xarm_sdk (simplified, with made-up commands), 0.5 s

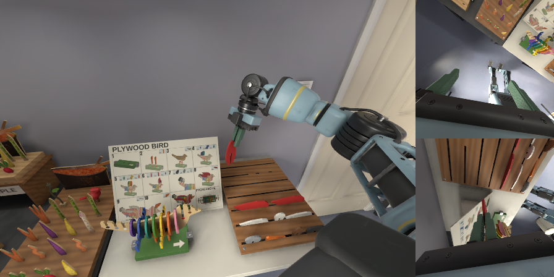R 545 -378 259, -2 28 -96, -100 -7 0, 5. L 344 304 460, 0 0 -100, 0 -100 0, 110. Base. Head -28 32. Camera 143 -43 600, 74 -40 -53, -48 -88 0
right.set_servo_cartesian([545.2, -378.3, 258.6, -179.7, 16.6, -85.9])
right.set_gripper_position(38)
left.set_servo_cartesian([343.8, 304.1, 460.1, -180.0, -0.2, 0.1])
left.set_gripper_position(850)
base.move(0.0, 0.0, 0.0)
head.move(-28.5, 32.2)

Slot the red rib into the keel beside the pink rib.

right.set_servo_cartesian([509.5, -302.4, 301.3, -179.9, 16.6, -64.2])
right.set_gripper_position(0)
left.set_servo_cartesian([344.1, 304.0, 460.2, -180.0, -0.2, 0.1])
base.move(0.0, -0.1, 0.0)
